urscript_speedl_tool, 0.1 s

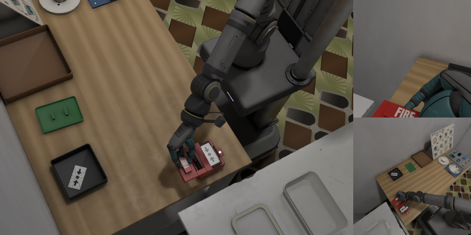R 134 1143 413, 26 80 -55, -90 -2 -44, 7, tips 12 24 104, 13 51 105, 5 37 53. Base. Camera 1232, 9 90 43, 100 -10 0

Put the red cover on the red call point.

speedl(in_tool([-0.016, -0.113, 0.005, 0.04, -0.06, -0.03]), a=5)
rq_move(255)
set_thumb([0.000, 0.000, 0.000])
set_index([0.000, 0.000, 0.000])
set_middle([0.000, 0.000, 0.000])
set_base([0.000, 0.000, 0.00])
